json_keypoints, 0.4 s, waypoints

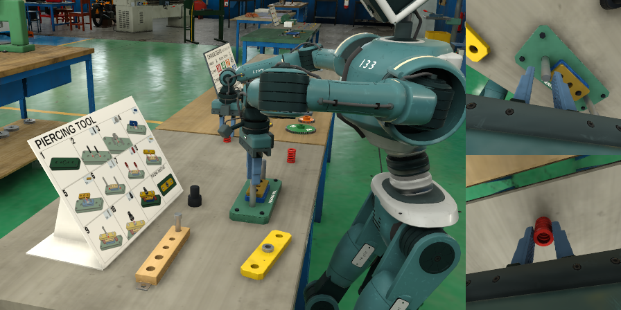R 425 -569 34, 0 0 -100, -97 26 0, 27. L 368 31 105, -1 0 -100, 26 -97 0, 28. Base. Camera 457 1170 574, -3 -94 -34, -100 2 3
{"right": {"points": [425.3, -568.1, 153.6, 447.6, -574.7, 33.6, 401.9, -562.4, 33.7]}, "left": {"points": [368.8, 31.1, 224.9, 374.2, 7.8, 104.9, 361.7, 54.4, 105.0]}, "base": [0.0, 0.0, 0.000]}

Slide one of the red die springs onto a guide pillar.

{"right": {"points": [425.6, -567.9, 152.6, 434.6, -570.8, 32.5, 415.3, -565.6, 32.6]}, "left": {"points": [373.1, 103.8, 245.5, 378.3, 80.4, 125.5, 365.7, 127.0, 125.6]}, "base": [-0.1, 0.2, 0.000]}
